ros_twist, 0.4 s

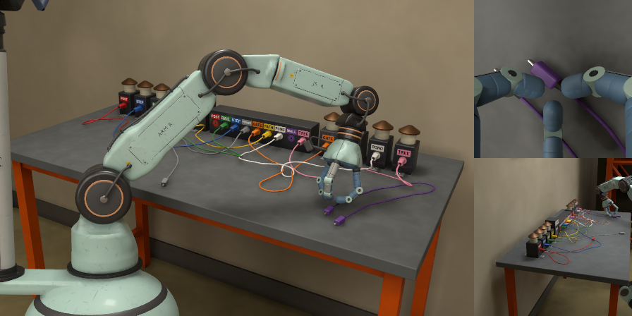R 71 -525 25, -40 26 -88, 74 -48 -47, 17, tips 0 -17 133, 15 8 133, -14 8 133. Base. Camera -1051 -278 582, 93 -1 -37, -1 -100 2

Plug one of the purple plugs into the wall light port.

twist: {linear: {x: -0.005, y: 0.004, z: -0.054}, angular: {x: 0.01, y: 0.00, z: 0.01}}
gripper: {position: 0.017}
thumb: {thumb_x: 0.000, thumb_y: 0.000, thumb_z: 0.000}
index: {index_x: 0.000, index_y: 0.000, index_z: 0.000}
middle: {middle_x: 0.000, middle_y: 0.000, middle_z: 0.000}
cmd_vel: {linear: {x: 0.000, y: 0.000}, angular: {z: 0.000}}
